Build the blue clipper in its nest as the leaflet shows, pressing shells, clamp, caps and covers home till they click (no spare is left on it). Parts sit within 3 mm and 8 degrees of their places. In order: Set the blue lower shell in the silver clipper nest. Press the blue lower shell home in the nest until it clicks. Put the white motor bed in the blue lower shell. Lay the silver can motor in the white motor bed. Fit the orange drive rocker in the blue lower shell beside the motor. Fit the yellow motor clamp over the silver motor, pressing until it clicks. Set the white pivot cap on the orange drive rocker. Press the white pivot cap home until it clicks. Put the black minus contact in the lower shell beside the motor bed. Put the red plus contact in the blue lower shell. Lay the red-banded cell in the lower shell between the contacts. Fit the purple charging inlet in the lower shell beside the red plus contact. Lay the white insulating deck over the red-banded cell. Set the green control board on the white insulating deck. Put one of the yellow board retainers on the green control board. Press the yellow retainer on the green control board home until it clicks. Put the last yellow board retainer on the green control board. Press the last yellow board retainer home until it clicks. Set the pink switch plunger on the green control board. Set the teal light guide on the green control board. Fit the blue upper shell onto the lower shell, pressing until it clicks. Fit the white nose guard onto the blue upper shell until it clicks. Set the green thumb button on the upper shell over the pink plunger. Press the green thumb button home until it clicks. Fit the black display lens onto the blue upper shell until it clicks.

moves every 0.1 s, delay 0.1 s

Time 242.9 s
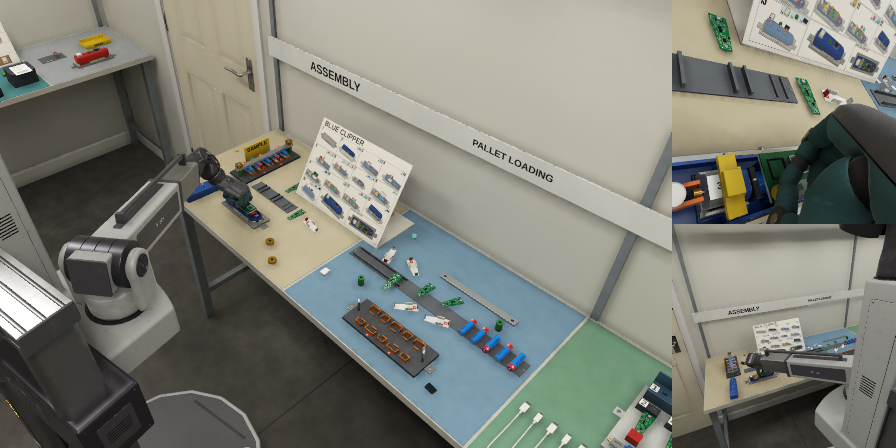C540 R417802632500600500600500495000t517542601i520551600m507533581r492530573l483531564e385746606

Rm500499496r500499496l501500496
R501498500t502512493i502491493l501500498
R501489500t502504498i501499498m500501502r500500501l500500502
R503477507500501500500t501494502i499508502r499502504l500501506
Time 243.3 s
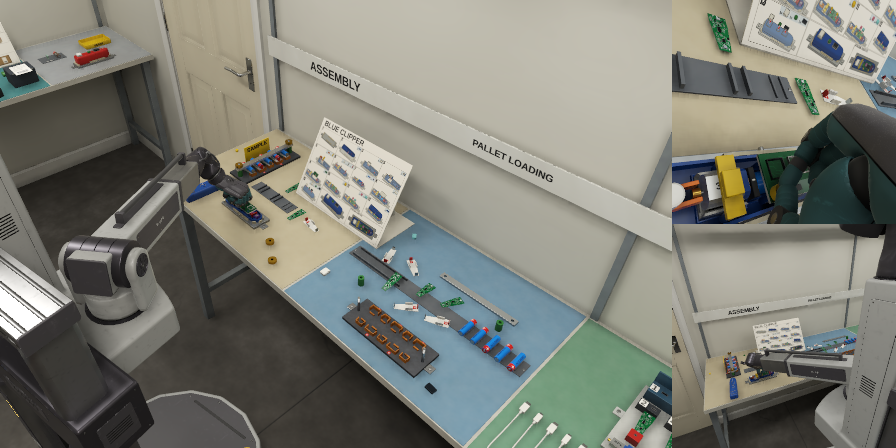C540 R417800632500600500600500495000t517543602i520551601m507533578r492529571l484530561e385745606

R506466520500503500500t500489502i499513503m500503509r499502505l499501505
R508462533500503500500i498511503m500503507r500501503
R509464541500501500500r500500502l499500502
R509471539500498500500t500498501i499501501r500500502l500501502
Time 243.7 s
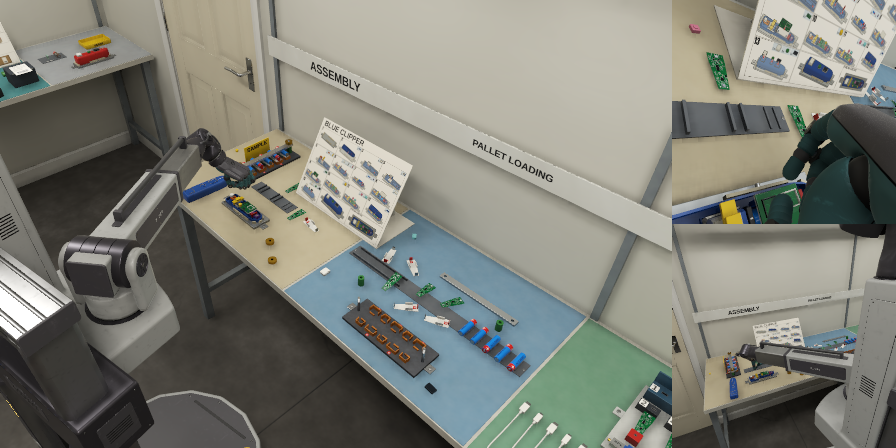C540 R419785644500600500600500492003t517532604i519564604m507536586r491531576l482531566e387732618

R507480529500497500500r500500502l500501505
R504488517t500501500l500501504
R502494508i500499500
hold
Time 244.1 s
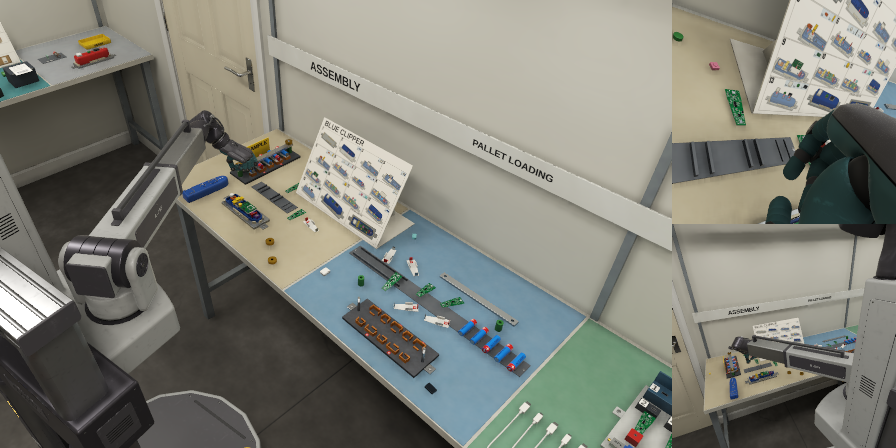C540 R420779653500600500600500495003t517532604i519563605m507536586r491531578l482532570e389727626

hold
hold
B503505500
B509515500
B515528500
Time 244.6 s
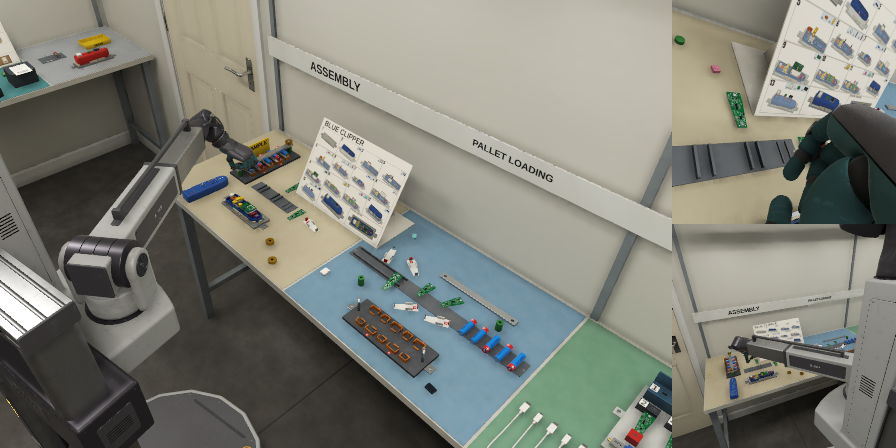C540 R419779655500600501600500495002t517533604i519563605m507536586r491531578l482532570e387727629

B521538499
B526547499
B529552499
B531555499
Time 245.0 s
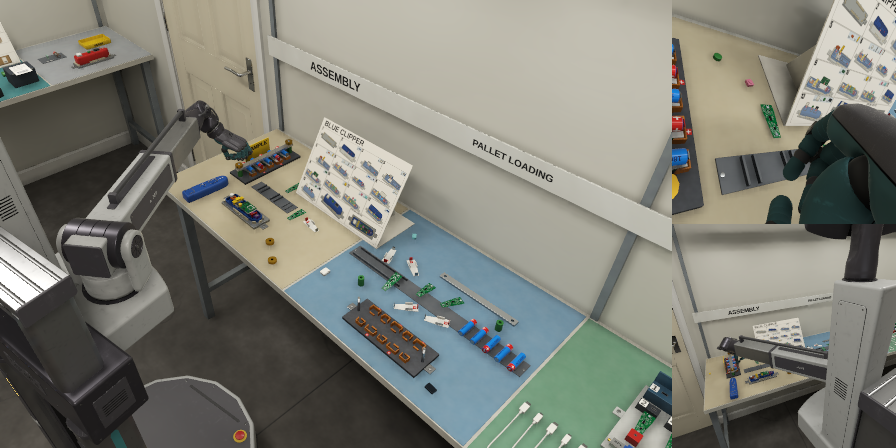C540 R410779675500600500600500495002t517533604i519563605m507536586r491531578l482532570e379727649

B531555499
R502500499 B529553499
B526547499
B522540499
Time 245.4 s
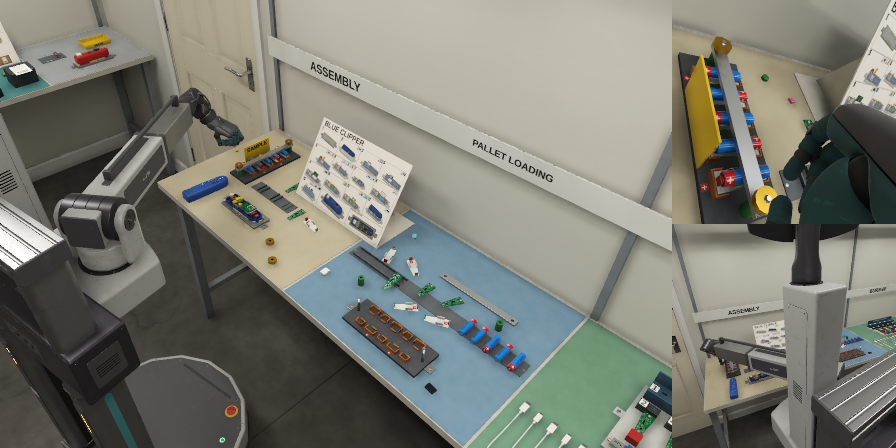C540 R400779698500600500600500494002t517533604i519563605m507536586r491531578l482532570e369727671

B517530500
B510519500
hold
hold
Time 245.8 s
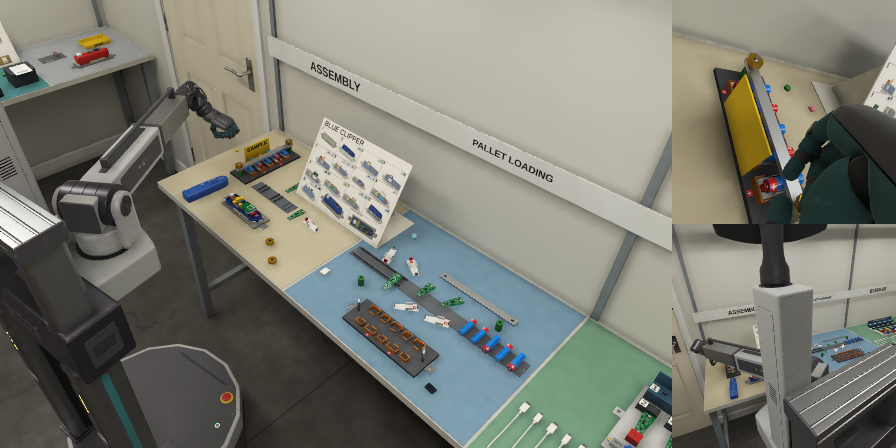C540 R396780708500600500600500494002t517533604i519563605m507536586r491531578l482532570e365727680

hold
hold
hold
hold
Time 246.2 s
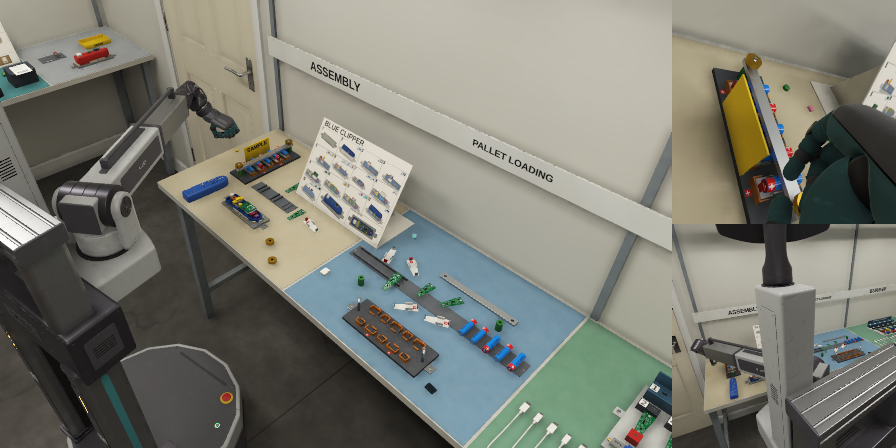C540 R396779707500600500600500494002t517533604i519563605m507536586r491531578l482532570e365727680

hold
R501504505502498500500t500499500i499502500
R501510511504495500500t500498500i499503500
R500518521506492500500
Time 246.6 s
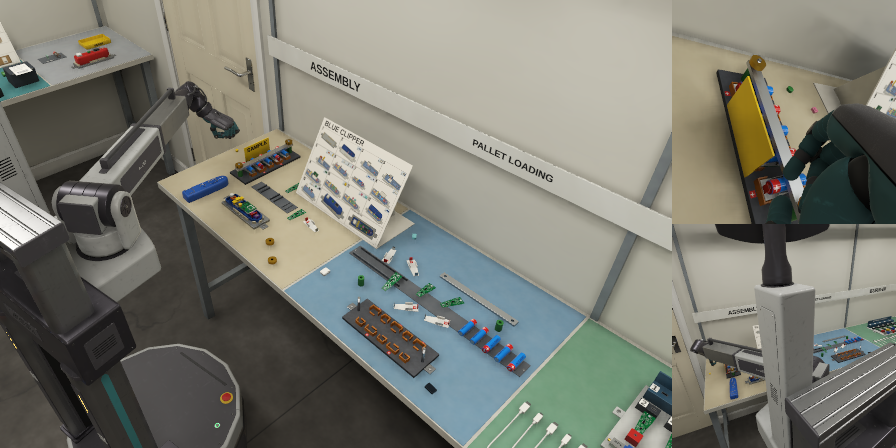C540 R396781709500600503600500497003t517532604i518564605m507536586r491531578l482532570e365729681

R500525530509488500500
R503532536509486500500
R507534535508487501500
R508530527506490501500
